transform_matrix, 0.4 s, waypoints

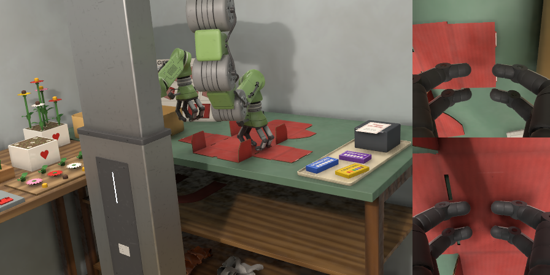R 462 -43 0, 1 0 -100, 6 100 0, 24, tips 19 -20 130, 18 20 130, -18 20 130, -18 -20 130. L 480 282 69, -1 -12 -99, 16 98 -12, 24, tips 18 20 131, 18 -20 130, -18 -20 130, -18 20 130. Base. Camera -1070 -1141 629, 72 63 -29, 63 -77 -9
right matrix: -0.998 0.055 0.007 0.462 0.055 0.998 0.004 -0.043 -0.006 0.004 -1.000 0.000; gripper: 0.024; thumb: 0.019 -0.020 0.130; index: 0.018 0.020 0.130; middle: -0.018 0.020 0.130; ring: -0.018 -0.020 0.130
left matrix: -0.987 0.158 -0.010 0.480 0.158 0.980 -0.117 0.282 -0.009 -0.118 -0.993 0.069; gripper: 0.024; thumb: 0.018 0.020 0.131; index: 0.018 -0.020 0.130; middle: -0.018 -0.020 0.130; ring: -0.018 0.020 0.130
base: 0.000 0.000 0.000

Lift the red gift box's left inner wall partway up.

right matrix: -0.999 0.055 0.001 0.461 0.055 0.999 0.002 -0.043 -0.001 0.002 -1.000 -0.009; gripper: 0.025; thumb: 0.019 -0.020 0.133; index: 0.018 0.021 0.132; middle: -0.018 0.021 0.132; ring: -0.018 -0.020 0.132
left matrix: -0.986 0.165 -0.017 0.474 0.165 0.979 -0.120 0.293 -0.003 -0.121 -0.993 0.066
